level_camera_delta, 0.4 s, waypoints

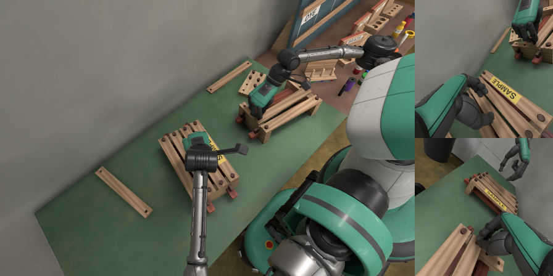R 163 706 529, 1 100 1, -80 1 -61, 0, tips 15 43 124, 23 50 125, 6 51 124, -10 40 65, -21 39 59. L -47 640 332, 0 100 6, 20 5 -98, 42, tips 15 -18 124, 24 -75 126, 6 -75 125, -10 -40 66, -21 -39 60. Base. Camera 828, -5 85 52, 100 6 0

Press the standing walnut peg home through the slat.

R500520500500501500500t501506498i499495498m500498499r500500497l500501497 L500500500500500500501t500500500i500500500m500500500r500500499l500500500 B500500500
